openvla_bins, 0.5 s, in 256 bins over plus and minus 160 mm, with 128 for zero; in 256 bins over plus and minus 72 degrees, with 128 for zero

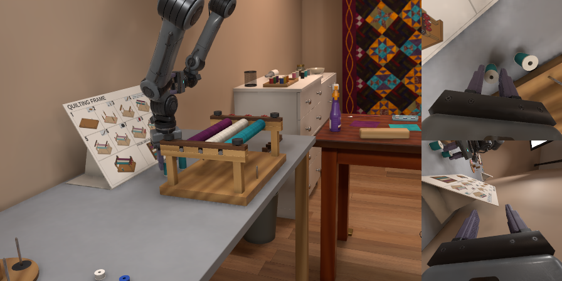R -188 -231 1730, -42 26 -87, -6 -96 -27, 60. L -143 79 1369, 1 92 38, 94 -14 31, 34. Base. Camera 1262, -6 -96 -26

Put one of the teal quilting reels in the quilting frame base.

128 128 128 128 128 128 161 129 114 123 128 128 128 4 128 128 128
